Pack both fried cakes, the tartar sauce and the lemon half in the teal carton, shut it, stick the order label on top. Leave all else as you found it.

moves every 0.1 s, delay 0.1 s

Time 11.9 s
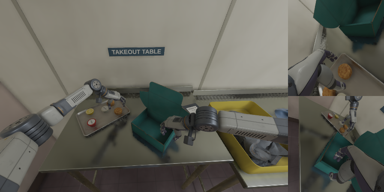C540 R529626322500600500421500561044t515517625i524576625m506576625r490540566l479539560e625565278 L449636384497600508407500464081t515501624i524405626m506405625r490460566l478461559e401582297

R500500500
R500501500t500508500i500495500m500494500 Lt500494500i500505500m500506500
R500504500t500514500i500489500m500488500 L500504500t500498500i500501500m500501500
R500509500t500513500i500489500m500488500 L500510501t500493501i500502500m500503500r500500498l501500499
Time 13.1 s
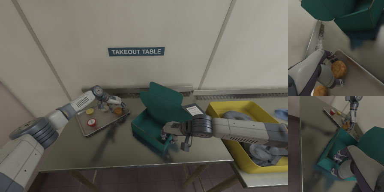C540 R529637322501600500421500561015t515532625i524562625m506562625r490540567l479539559e624569279 L449648384497600508407501464059t515490625i524415626m506417625r490460566l479461559e405587298

Lt500495500i500504500m500503500r500500498l500500499
Lt500495500m500503500r500500497l500500497
Rt500506500i500495500m500495500 Lt500494499i500504499m500504499l501500497
Lt500494499m500504499r500500497l501499497
Rt500506500i500495500m500495500 Lt500493499i500504500m500504499r500500497l501499498
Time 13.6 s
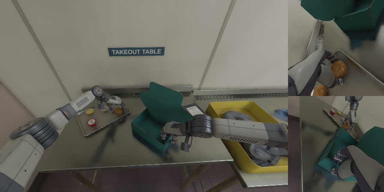C540 R529637322500600500421500561012t515533625i524561625m506561625r490540567l479539559e624569279 L449648384497600508407501464055t515488625i524417625m506419625r490460563l479461556e405587297

Rt500502499i500498500m500499500 Lm500504500l500500498
Rt501506498i499498499m500498499r500500499 Lt500493500i499505501r500499497l500500498
Rt501509497i499497499m500496498r500500497l501500497 Lt500493500i499505500m500505500l500499498
R500500501500499500500 L500499500
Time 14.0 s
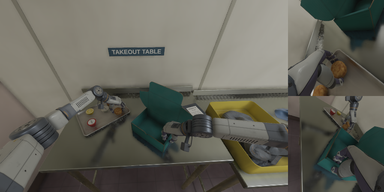C540 R529637322501600500421500561007t515536625i523558626m506558626r490540566l479539559e624569279 L449648384497600508407501464053t515488624i524419626m506420625r490459559l479460553e405587297

R499500502500497500500t501509497i500496498r500500497 L500496500
R498500504500493500500r500500497l500500498 L500490500t501492499m500503499r499499499
R496500508500488500500r500500497l500500498 L500482499
R494500511500484500500 L498475499500501500500
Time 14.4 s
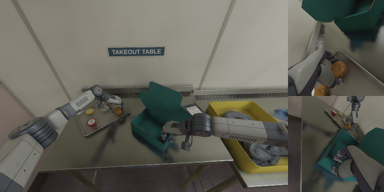C540 R529637323501600500418500557006t516537624i524558625m506558625r490540563l479539556e623569280 L449646384497600508407501464052t515487624i523420626m506421626r490459558l479459553e404586297

R492500514500482500500t499508498r500500497l500501498 L492470495
R491500515500481500500 L483470490500501499500
R490500516500481500500 L472475481
R489500516500480500500t497509497m500499500r500501499l500501498 L464483472500501498500t500493500i500504500m500505500e460493472
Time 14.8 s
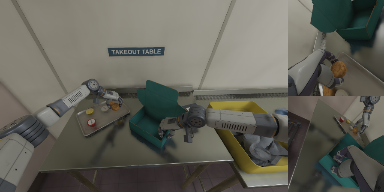C540 R525637329501600500405501531006t517536625i524559625m506555625r490540559l478540553e617567288 L444632381498600509406501465050t516486624i523420626m506421625r490458558l479459552e393581293

R488500517500480500500 L462490464501501498500e457495465
R488500516500480500500m500498499r500501499 L467492459e459496461
R488500515501482500500 L478490454500501499500e463494460
R490500514501484500500i499495499r499502499 L491486452e468490462
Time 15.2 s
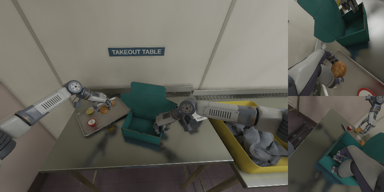C540 R521637336501600500400501502006t516536625i524559625m506556625r490541558l478541552e610569296 L429627364500599510406503466049t515486625i523421626m506422626r490458558l479459552e376579276

R493500510500489501500 L510485456500502500500
R496500505500494500500 L527487462
R499500503500497500500 L542492471499502500500t500492499i500504499m500504498
R500500501 L550496478498502500500
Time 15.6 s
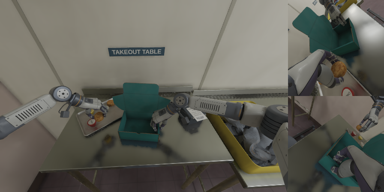C540 R518637340500600500401500488006t516536625i524558626m506556625r490542557l478541552e605571299 L436622347500599511405503468048t516485625i523421626m506423626r490458558l479459552e370576268

L554500483498503501500
L554501486499503501500
L552502488499503501500e520505525
L548503489499503501500e521504525
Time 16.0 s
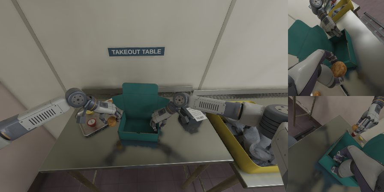C540 R517637340500600500401500488006t516536625i524558626m506556625r490542557l478541552e605571299 L459622339499600509404501472046t515484624i523422625m506423625r490458558l479459552e376579277

L535502493
L522501495500501500500
L509500498
hold
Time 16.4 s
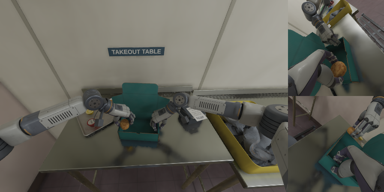C540 R517637340500600500401500488006t516536625i524558626m506556625r490542557l478541552e605571299 L472622336498600508403500474045t515484624i523422625m506424625r490458558l479459552e382580283

L499500500t500493499i501504500m500504500
Rt497508498
Rt498506498i499497499
Rt499502500i500499500m500499500 L501500500
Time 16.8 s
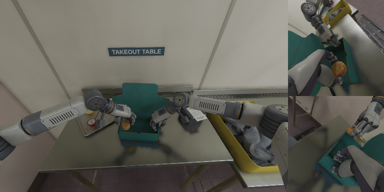C540 R517637340500600500401500488006t516536625i524558626m506556625r490542557l478541552e605571299 L472622336498600508403500474044t515483624i524423625m507424625r490458558l479459552e382580283

R500499500t500499500i500501500m500501500 L502500501500501500500
Rt500497500i500503500m500503500 L504501501
R500498500t500495500i500505500m500505500 L505501501500501500500
R500494500t499483499i500516500m500516500r500500503l500500502 L505501501t500492499m499504499
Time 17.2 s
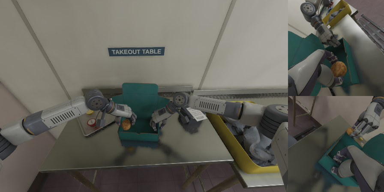C540 R517637340500600500401500488011t516534625i524561626m506558625r490542557l478541552e605570299 L474623337498600508403500475044t515483624i524424625m507424625r490458558l479459552e383580284

R500489500t499483499i500516499m500518500r500500504l500499503 L505500502500501500500
R500481500501502500500i500511499m500514500r500500504e504488499 L505500502
R500475500501504501500i500504500r501497504l501498504e507485497 L505501501500501500500
R501479500502509503500r500498504 L505501501500501500500
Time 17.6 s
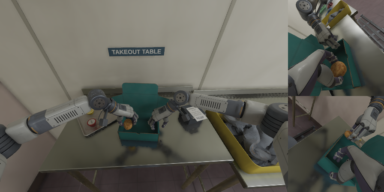C540 R517632340500600501401500489043t515518624i524576625m507575625r490542561l478540554e606568299 L475623337498600508403500476043t515483624i524424625m506425625r490458558l479459552e384581285

R500485499503514504500l501499503 L506501501500502500500
R500490498504516505500r500500502 L506500501
R499492499505517505500l500500502 L506501501
R499493499505518505500r500500501 L505501502500501500500
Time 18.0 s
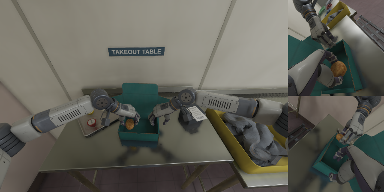C540 R517624340494600507401494510046t515516624i524577626m507577625r490540565l479539558e613563294 L478624338499600508402500479043t515482624i524424625m506425625r490458558l479459552e387581287

R498493499504518505500 L505501502
R497492499504518505500 L505500501500501500500t501493500i499504500m500504500
R496492500504518505500 L506500501
R497491500504518505500 L506501501500501500500
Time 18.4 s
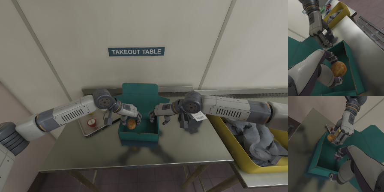C540 R516621340490598515408485536046t515516624i524577626m507577625r490540566l478539560e617563290 L480624339499600508402500480042t515482624i524424625m506425625r490458558l479459552e389582289

R497490501505519505500 L505501502500502500500
R497488501505519505500 L505501502
R497487502504519505500 L505501502
R497485503504518505500 L505501501500501500500
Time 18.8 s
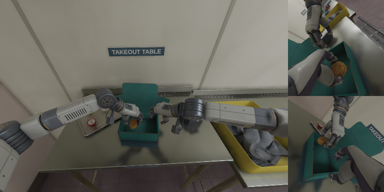C540 R514616340488596525422476558046t515516624i524577626m507577625r490540566l478539560e617568288 L483624340499600508402500482042t516482625i524425626m506426626r490458558l479459552e391582290

R496482503504518505500 L505501501
R496478504504519505500e492504509 L506500501501501500500
R497474505504519504500 L506501502501501500500
R497468506503519503500 L505504502500501500500
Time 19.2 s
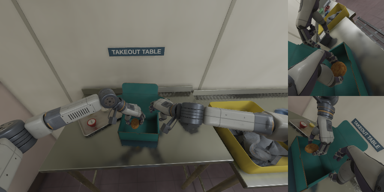C540 R513607342489594534444466575046t515516624i524577626m507577625r490540566l478539560e614570292 L485625340499600509401500483042t516482625i524425626m506426626r490458558l479459552e393583292

R496462507503519503500 L504509501t501491499i500504500m500505499
R496456510503519503500 L502519500500501500500
R497453514502519503500e474480524 L501528500
R499454521501519503500e476475522 L500534500
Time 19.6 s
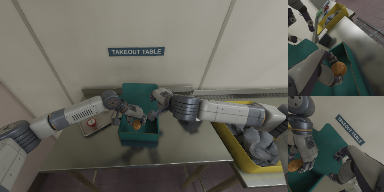C540 R512590346495592540469461586046t515516624i524577626m507577625r490540566l478539560e604565301 L487631340499600509401500485041t516482625i524425626m506426625r490458558l479459552e394586291

R501458527501518503500 L500535500
R503466533501517504500 L500529500
R504475536501516504500 L500520500
R504484529501512503500 L500513500
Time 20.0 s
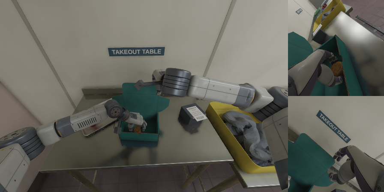C540 R513573359500591541495459591046t515516624i524577626m507577625r490540566l478539560e594558308 L487644341499600509401500485041t516482625i524425626m506426625r490458558l479459552e396592289

R502492517501507501500 L500508500
R501497507 L500504500
Lt499491498i500504499
R500500500500500500500
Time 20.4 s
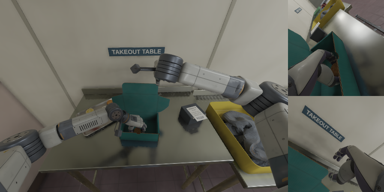C540 R514569366503591542505458591046t515516624i524577626m507577625r490540566l478539560e591557309 L487648341499600509401500485041t516482625i524425626m506426625r490458558l479459552e396593289

hold
hold
hold
Lt501496500i500502500m500502500
L500499500t501500500i500500501m500501500
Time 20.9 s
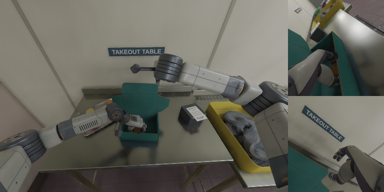C540 R514569366503591542505458591046t515516624i524577626m507577625r490540566l478539560e591557309 L487648341499600509401500485041t515482624i524426625m506426626r490458558l479459552e396593289

Lt500502500i500498500m500498500
L500499500t500504500i500496500m500496500
Lt499510499i500489499m500488499r500500502l500500502
L500498500t500519499i500482499m500481499r500501504l500500503
